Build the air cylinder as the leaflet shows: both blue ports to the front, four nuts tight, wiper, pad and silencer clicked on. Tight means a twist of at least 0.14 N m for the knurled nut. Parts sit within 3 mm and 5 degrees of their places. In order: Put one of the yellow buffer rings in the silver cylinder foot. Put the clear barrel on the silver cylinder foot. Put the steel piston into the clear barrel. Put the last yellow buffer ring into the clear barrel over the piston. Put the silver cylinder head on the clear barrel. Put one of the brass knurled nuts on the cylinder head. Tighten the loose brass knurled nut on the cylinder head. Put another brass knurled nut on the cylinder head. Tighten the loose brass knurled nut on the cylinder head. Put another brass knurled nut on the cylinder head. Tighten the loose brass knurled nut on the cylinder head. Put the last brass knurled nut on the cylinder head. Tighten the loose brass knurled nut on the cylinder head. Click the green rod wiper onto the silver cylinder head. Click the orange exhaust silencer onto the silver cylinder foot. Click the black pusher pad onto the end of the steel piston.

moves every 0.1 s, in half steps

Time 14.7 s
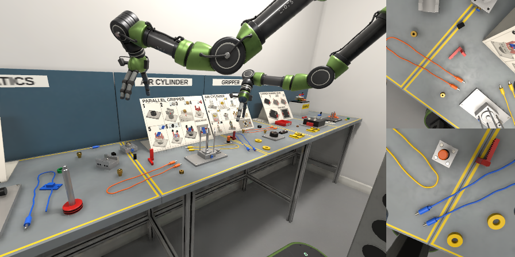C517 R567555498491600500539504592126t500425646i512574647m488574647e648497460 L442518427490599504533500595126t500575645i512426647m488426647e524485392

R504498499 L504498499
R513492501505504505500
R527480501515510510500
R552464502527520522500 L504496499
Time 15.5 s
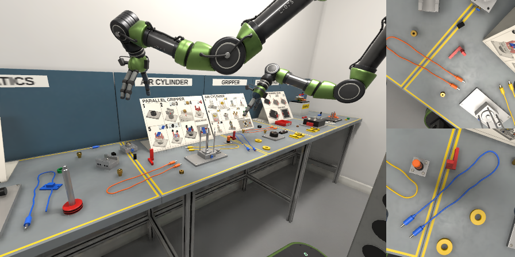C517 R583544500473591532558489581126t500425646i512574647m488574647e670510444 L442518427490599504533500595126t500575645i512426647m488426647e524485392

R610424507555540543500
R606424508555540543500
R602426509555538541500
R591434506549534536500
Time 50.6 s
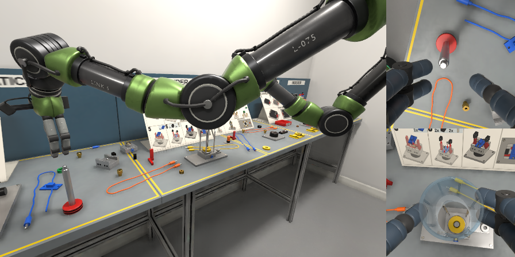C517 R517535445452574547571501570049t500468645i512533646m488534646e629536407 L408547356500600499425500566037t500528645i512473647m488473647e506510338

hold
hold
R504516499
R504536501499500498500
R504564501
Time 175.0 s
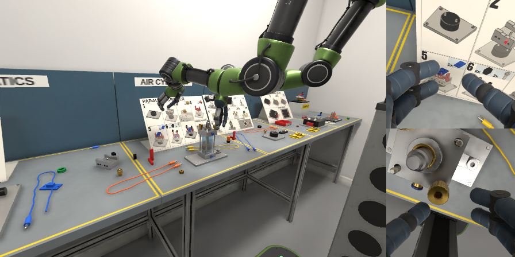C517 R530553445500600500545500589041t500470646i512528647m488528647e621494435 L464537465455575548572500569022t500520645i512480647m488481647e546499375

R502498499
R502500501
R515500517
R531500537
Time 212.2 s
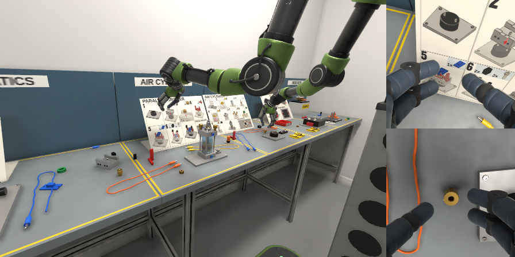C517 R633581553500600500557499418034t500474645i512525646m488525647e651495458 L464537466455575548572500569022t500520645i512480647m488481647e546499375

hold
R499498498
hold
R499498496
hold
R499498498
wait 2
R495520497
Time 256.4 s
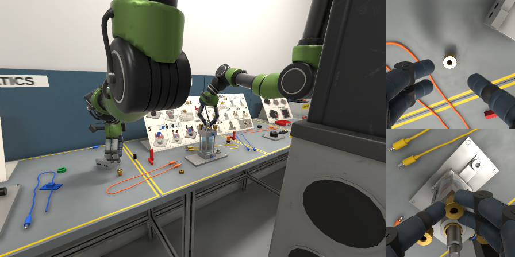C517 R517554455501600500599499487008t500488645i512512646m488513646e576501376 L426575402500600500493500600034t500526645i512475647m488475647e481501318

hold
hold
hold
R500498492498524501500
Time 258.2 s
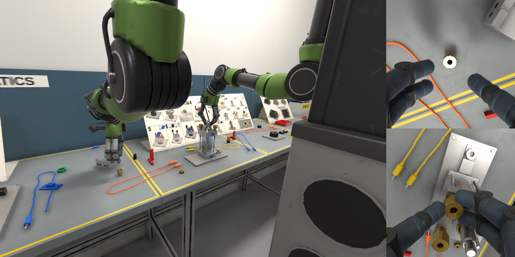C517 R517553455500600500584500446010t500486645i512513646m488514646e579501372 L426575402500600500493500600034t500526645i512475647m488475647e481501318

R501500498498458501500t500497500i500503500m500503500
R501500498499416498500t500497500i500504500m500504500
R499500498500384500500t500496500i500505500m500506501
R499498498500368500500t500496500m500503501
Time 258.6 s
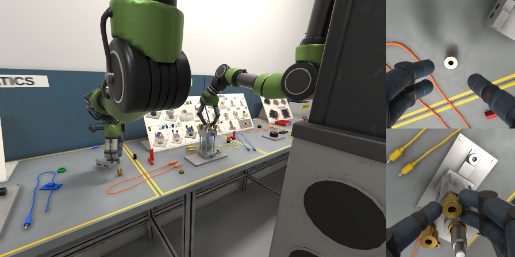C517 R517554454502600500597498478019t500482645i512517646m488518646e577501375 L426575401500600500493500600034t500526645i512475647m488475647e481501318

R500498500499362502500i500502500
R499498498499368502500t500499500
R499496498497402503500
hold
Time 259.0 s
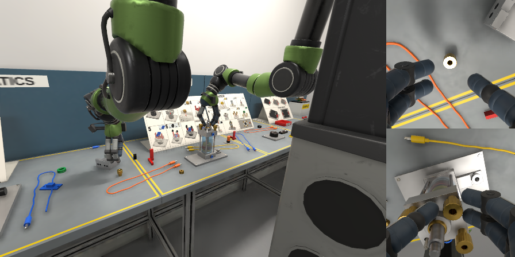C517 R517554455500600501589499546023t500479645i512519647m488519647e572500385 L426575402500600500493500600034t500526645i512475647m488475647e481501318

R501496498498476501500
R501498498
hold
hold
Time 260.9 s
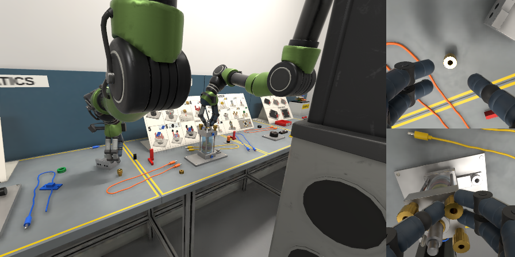C517 R517554454501600500591499542009t500487645i512512646m488513647e572500385 L426575402500600500493500600034t500526645i512475647m488475647e481501318

R502498493501584502500t500517492i500487495m500484494
R502498491501580502500t500519490i500487494m500481492
R500498492501574502500t500522488i500485493m500479490
R500498492501554502500t500523488m500478490
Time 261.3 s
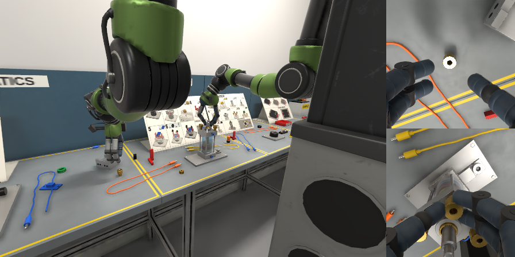C517 R517554455501600500600499499008t500487644i512510646m488514647e575501378 L426575402500600500493500600034t500526645i512475647m488475647e481501318

R499498490501532502500i500484493
Rt500522489
R499498490500506500500
hold
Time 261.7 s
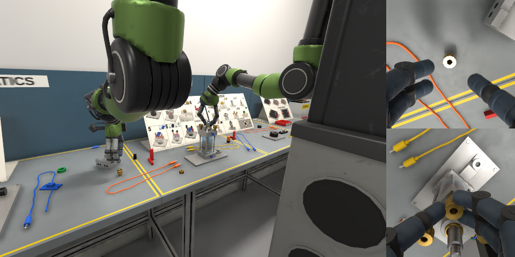C517 R517554455500600500599500485007t500487644i512510646m488513647e576501376 L426575402500600500493500600034t500526645i512475647m488475647e481501318

hold
R500498492500524500500
R500498492500548500500
R498498492500566500500
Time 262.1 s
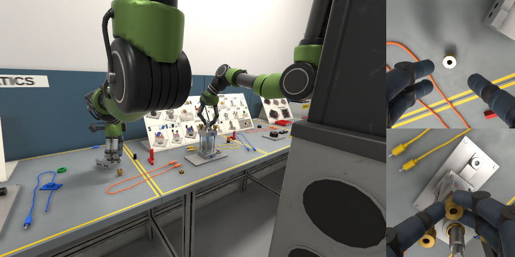C517 R517554455501600500597499476007t500487644i512510646m488513647e577501375 L426575402500600500493500600034t500526645i512475647m488475647e481501318

R498498492501570502500
R498498492501552502500
R497496490501532502500
R495496489i500488494m500476489
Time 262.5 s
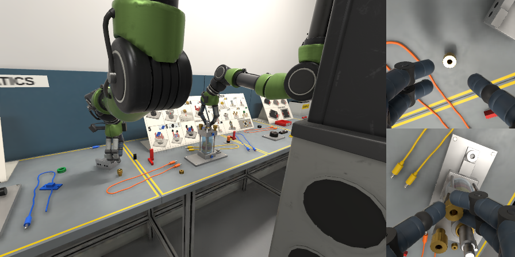C517 R518554455501600500586500448006t500487644i512507645m488514647e578501372 L427575402500600500493500600034t500526645i512475647m488475647e481501318

hold
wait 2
Rt500517492i500492496m500481492
R495496489498500501500t500506498i500497499m500493498
R497494490t500499500i500501500m500501500
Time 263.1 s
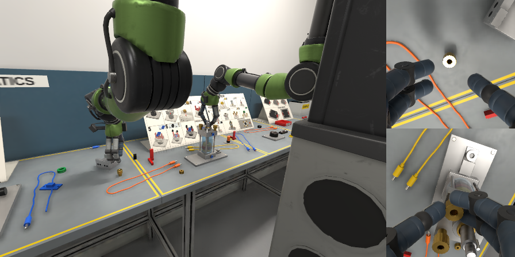C517 R517554456501600501584500446008t500487644i512508645m488515648e578501372 L427575402500600500493500600034t500526645i512475647m488475647e481501318

R498490494t500498500i500502500m500502500
R498470494t500497500i500504500m500502500
R498448494t500496500i500504500m500503500
R499434496t500494500i500508499m500504499
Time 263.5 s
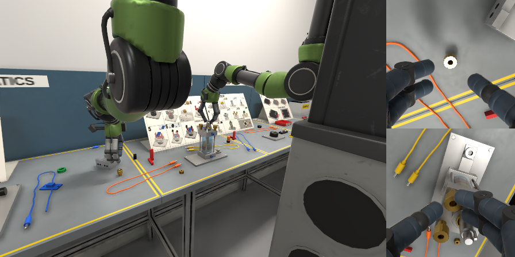C517 R517549455500600500584500446016t500483645i512512646m488518648e578501372 L426575401500600500493500600034t500526645i512475647m488475647e481501318

R499434498t500496500i500508500m500502499
R502452499i500506500
Rt500500501i500502501
hold
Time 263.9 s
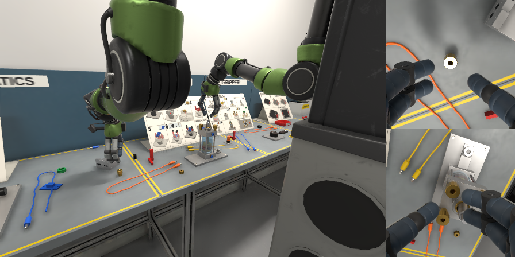C517 R517542455500600500584500446023t500480645i512519646m488520647e578501373 L426575402500600500493500600034t500526645i512475647m488475647e481501318

Ri500500501
hold
hold
R502500516510490499500 L502512499
R502504539520476499500 L502524499
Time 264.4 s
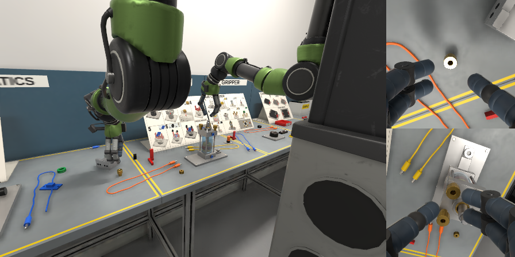C517 R517542456501600502586501448023t500480646i512519647m488520647e578501373 L426576402500600500493500600034t500526645i512475647m488475647e481501318

R507510569532460497500 L502532501
R509514591543446497500 L502532501
R509520607549438497500 L501524502
R512524617555432497500 L502512499500498500500
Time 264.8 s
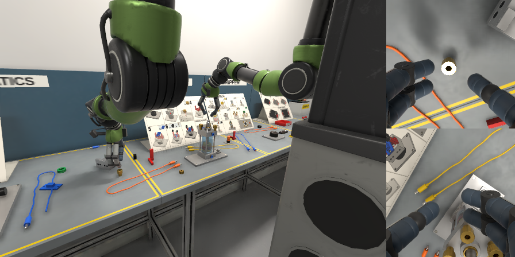C517 R518544471499597524597507476023t500480646i512519647m488520647e576501376 L426581402500600500493500600034t500526645i512475647m488475647e480501320

R513530621557430497500
R513532623557430497500 L501500498
R513536621557432497500
R513536615553436498500
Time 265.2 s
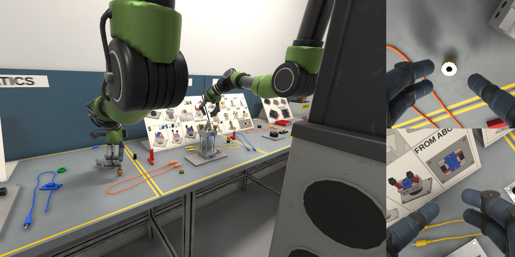C517 R520550491486586549598507516023t500480646i512519647m488520647e574500383 L426581402500600500492500600034t500526645i512475647m488475647e480500320

R512532594545446498500
R509524570537456498500
R505514540
R503506518512486499500
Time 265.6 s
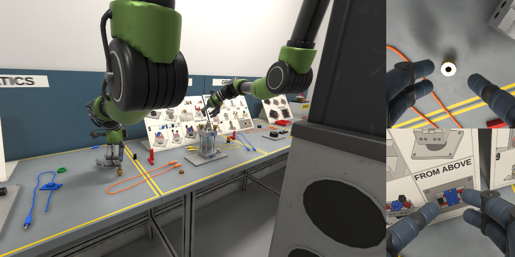C517 R521554503474576560592501538023t500480646i512519647m488520647e573499392 L426581402500600500492500600034t500526645i512475647m488475647e480501320

hold
R502498499502498499500
hold
hold
L502520499
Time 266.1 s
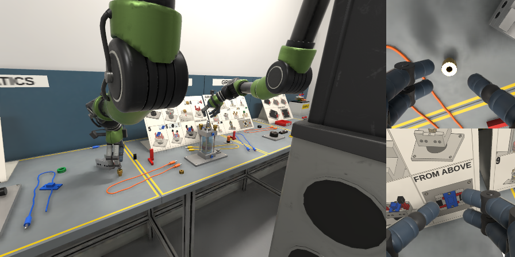C517 R521554503474575561592500540023t500480646i512519647m488520647e573499393 L426581402500600500492500600034t500526645i512475647m488475647e480501320

L502538499
L504550499500502500500
R499498498 L502548499
L502534499
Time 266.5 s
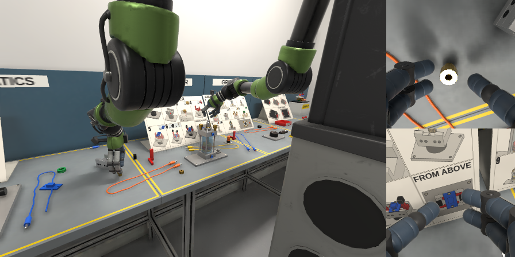C517 R521554503474575560592500540023t500480646i512519647m488520647e573499393 L427588402500600500492500600034t500526645i512475647m488475647e478500322

hold
hold
hold
hold
Lt500496500i500504500m500505500
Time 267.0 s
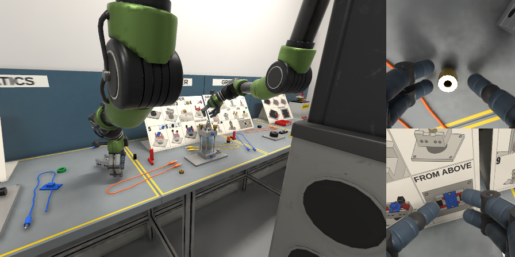C517 R521554503474575560592500540023t500480646i512519647m488520647e573499393 L427590402500600500493500600034t500526645i512475647m488475647e478500322

Lt500489500i500512500m500513500
Lt500489500i500512500
Lt500489500i500511500m500508500
Lt500497499i500503499m500504499
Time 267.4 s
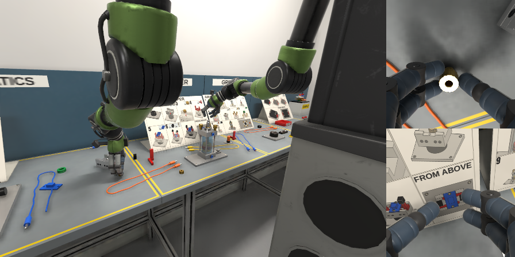C517 R521554503474575560592500540023t500480646i512519647m488520647e573499393 L427590402500600500493500600012t500516646i512486647m488486647e478500322

Lt500493497i500505497m500507497
Lt500489495i500508496m500511496
Lt500489495m500510496
Lt500489496i500508498m500511496
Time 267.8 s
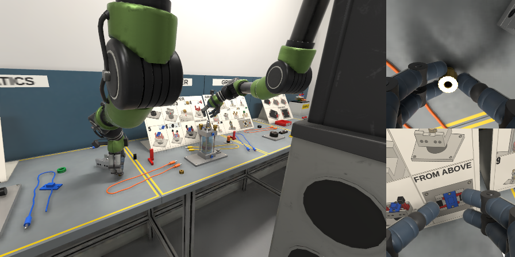C517 R521554503474575560592500540023t500480646i512519647m488520647e573499393 L427590402500600500493500600009t500514644i512488646m488487647e478500322

hold
L499494498i500508497
L499478498
L499462498
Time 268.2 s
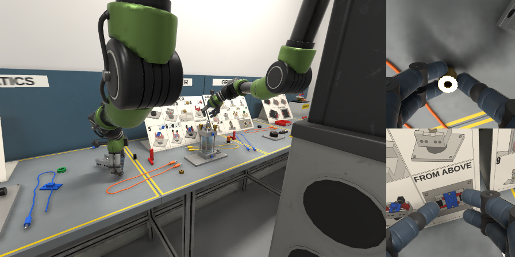C517 R521554503474575560592500540023t500480646i512519647m488520647e573499393 L427589402500600500493500600009t500514645i512488646m488487647e478500322

L501452498
L501450498
L502464499
hold
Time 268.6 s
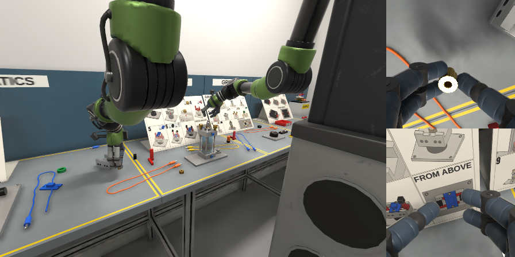C517 R521554503474575560592500540023t500480646i512519647m488520647e573499393 L427582402500600500493500600009t500514645i512488646m488487647e480500320

L501492498
hold
hold
hold
L522490498500506500500
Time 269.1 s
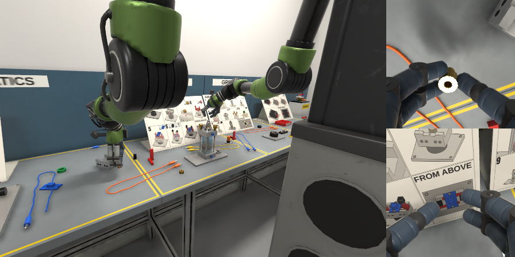C517 R521554503474575560592500540023t500480646i512519647m488520647e573499393 L427581402500600500493500600009t500514645i512488646m488487647e480500320

L548478501500512500500
L579462507500518500500
L601450514500522500500
L616438522500524500500
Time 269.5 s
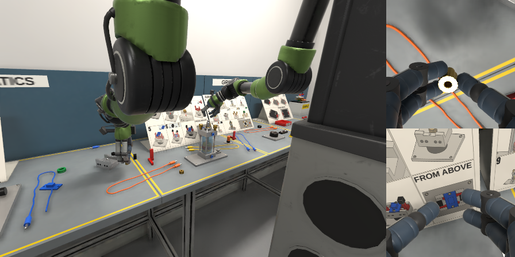C517 R521554503474575560592500540023t500480646i512519647m488520647e573499393 L437577403500600500501500600009t500514645i512488646m488487647e483501315

L623430530499526498500
L621424539499524498500
L619422546499522498500
L618420550499522498500
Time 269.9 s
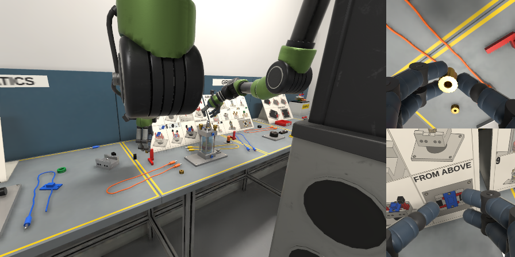C517 R521554503474575560592500540023t500480646i512519647m488520647e573499393 L456566409500600499514501599009t500514645i512488646m488487647e486501312

L616420553498524499500
L619424554498526499500
L619430556499526498500
L622440560499530498500
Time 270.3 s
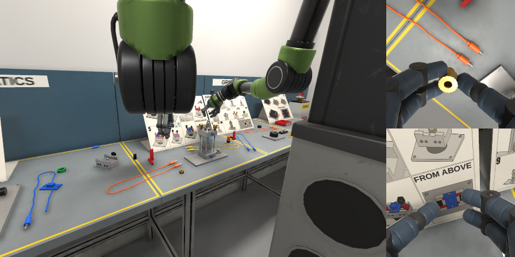C517 R521554503474575560592500540023t500480646i512519647m488520647e573499393 L474554418499600498527502596009t500514645i512488646m488487647e485501316

L627450562499536496500
L630462564497554497500
L630474566497570497500
L626488567498582499500
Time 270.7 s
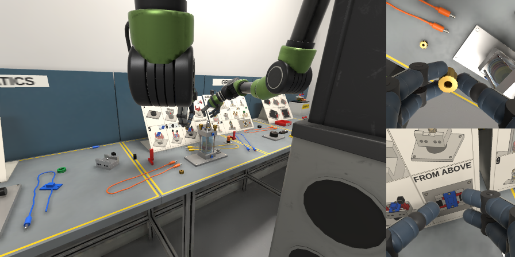C517 R521554503474575560592500540023t500480646i512519647m488520647e573499393 L495547428500600497551503586009t500514645i512488646m488487647e486500328

L619498565499582498500
L602504553499570498500
L580504540499554498500
L550504524499534498500
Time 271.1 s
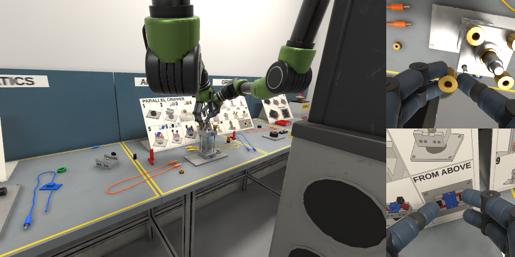C517 R521554503474575560592500540023t500480646i512519647m488520647e573499393 L512547437498600496581504559009t500514645i512488646m488487647e489496342

hold
Li500506498
L501498498501502498500
L499498498
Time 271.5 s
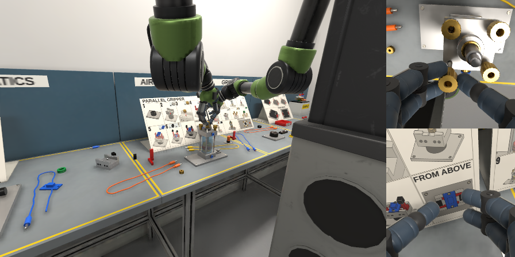C517 R521554503474575560592500540023t500480646i512519647m488520647e573499393 L515548438499600496585503553009t500514645i512488646m488487647e490495345

hold
L499500498
L501508498501500502500
L501518496503502503500
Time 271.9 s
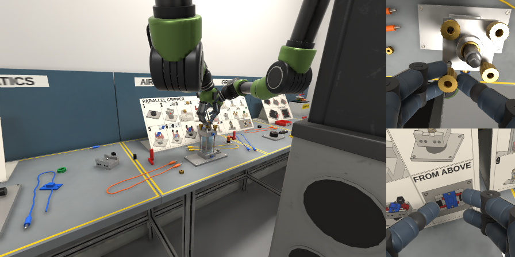C517 R521554503474575560592500540023t500480646i512519647m488520647e573499393 L515548439499600497585503553009t500514645i512488646m488487647e490495345

L501522496
L499522496
L499522496
L499520496500504500500
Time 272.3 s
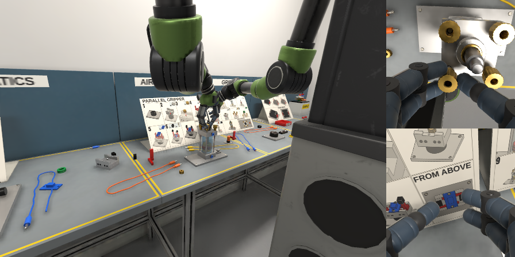C517 R521554503474575560592500540023t500480646i512519647m488520647e573499393 L515552439498600498585503552009t500514645i512488646m488487647e490495345

L501514496500524500500
L501506498500548500500
L501502496500568500500
L499502496500574500500
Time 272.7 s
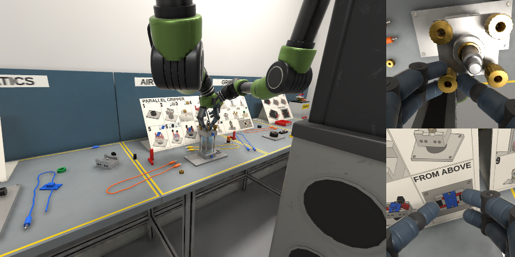C517 R521554503474575560592500540023t500480646i512519647m488520647e573499393 L515553438497600498594504534009t500514644i512488646m488487647e490494347

L499502496500558500500i500507497m500512495
hold
hold
hold
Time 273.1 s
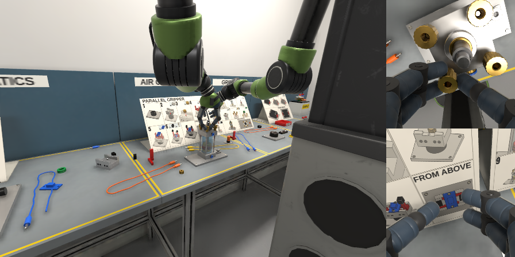C517 R521554503474575560592500540023t500480646i512519647m488520647e573499393 L515553438496600499599504510009t500514645i512488646m488487646e490492351

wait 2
Lt500495498i500503499m500506498
L499500498t500501500i500501500m500501500
Lt500502500i500499500m500499500
L498502499t500503500i500497500m500497500
L487500506501500496500t500503500i500496500m500496500
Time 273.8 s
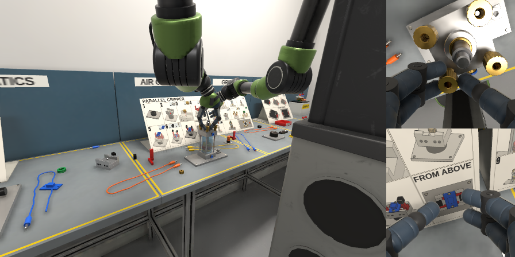C517 R521554503474575560592500540023t500480646i512519647m488520647e573499393 L515554438496600499599504509013t500516645i512487646m488485647e490492351

L477498513502500493500t500508500i500490500m500491500
L469496509504500493500t500512501i500487501m500488500
L470496496t500512500i500489500
L478498481t500507500
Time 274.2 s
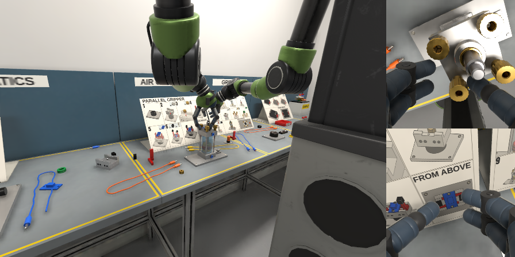C517 R521554503474575560592500540023t500480646i512519647m488520647e573499393 L512554440500600500600500509036t500528645i512475647m488474647e488492352

L489498474t500502500i500497500
L491500469
L489500468t500496500
L478500473t500494500
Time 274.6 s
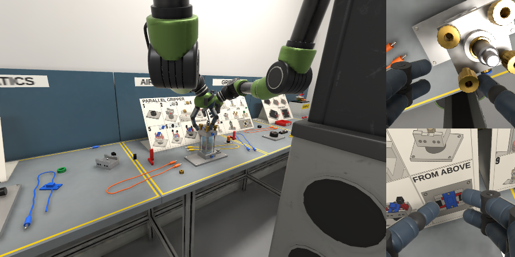C517 R521554503474575560592500540023t500480646i512519647m488520647e573499393 L510553437500600501600500509045t500535646i512472647m488472647e488494348

L471500479t500492499
L473500478t500491499
L482500478t500489498
L512500490t500488498
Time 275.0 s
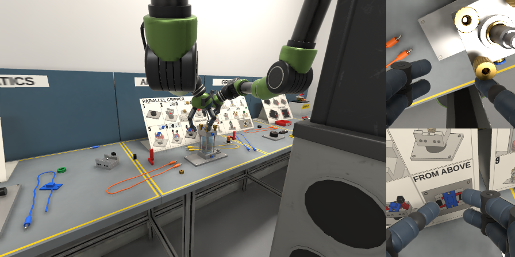C517 R521554503474575561592500540023t500480646i512519647m488520647e573499393 L507553433500600500600500509042t500531646i512472647m488472647e487495345

L539500508t500491498
L544498533t500499500
L527496553t500503501
L502494545t500506501
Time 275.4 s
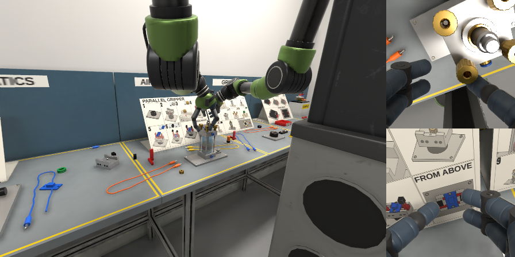C517 R521554503474575561592500540023t500480646i512519647m488520647e573499393 L512554436500600500600500509037t500527645i512472647m488472647e488494348

L484498523t500503500
L482500495t500502500
L488498478
L491498469
